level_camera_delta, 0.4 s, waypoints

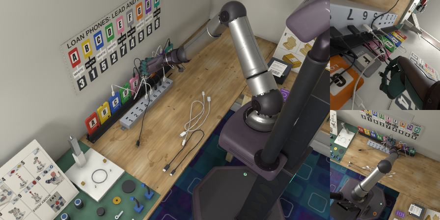R -122 989 1148, -80 19 58, -52 28 -81, 1, tips 18 34 107, 19 57 108, 6 45 62, -10 44 56, -22 42 51. Base. Camera 1168, 0 76 65, 100 0 0

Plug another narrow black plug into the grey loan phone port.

R499502501500500500499t503518489i503483488m500500500r500500500l501500499 B500500500
